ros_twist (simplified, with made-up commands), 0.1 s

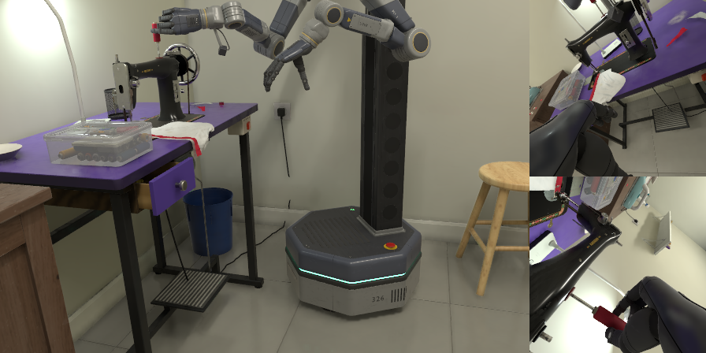R 662 51 1044, 83 -56 -7, 56 83 -2, 8, tips 15 30 125, 15 61 126, 6 44 66, -9 41 59, -22 41 53. L 303 232 866, 5 -1 -100, -99 13 -5, 96, tips 15 12 123, 21 -106 124, 4 -106 125, -13 -107 122, -28 -104 102. Base. Camera 662 1616 1067, -18 -93 -32, -98 21 -5

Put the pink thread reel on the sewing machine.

right_twist: {linear: {x: 0.001, y: 0.001, z: -0.058}, angular: {x: 0.00, y: 0.00, z: 0.00}}
right_gripper: {position: 0.000}
right_thumb: {thumb_x: 0.000, thumb_y: 0.000, thumb_z: 0.000}
right_index: {index_x: 0.000, index_y: 0.000, index_z: 0.000}
right_middle: {middle_x: 0.000, middle_y: 0.000, middle_z: 0.000}
right_ring: {ring_x: 0.000, ring_y: 0.000, ring_z: 0.000}
right_little: {little_x: 0.000, little_y: 0.000, little_z: 0.000}
left_twist: {linear: {x: 0.000, y: 0.000, z: 0.000}, angular: {x: 0.00, y: 0.00, z: 0.00}}
left_gripper: {position: 0.096}
left_thumb: {thumb_x: 0.000, thumb_y: 0.000, thumb_z: 0.000}
left_index: {index_x: 0.000, index_y: 0.000, index_z: 0.000}
left_middle: {middle_x: 0.000, middle_y: 0.000, middle_z: 0.000}
left_ring: {ring_x: 0.000, ring_y: 0.000, ring_z: 0.000}
left_little: {little_x: 0.000, little_y: 0.000, little_z: 0.000}
cmd_vel: {linear: {x: 0.000, y: 0.000}, angular: {z: 0.00}}
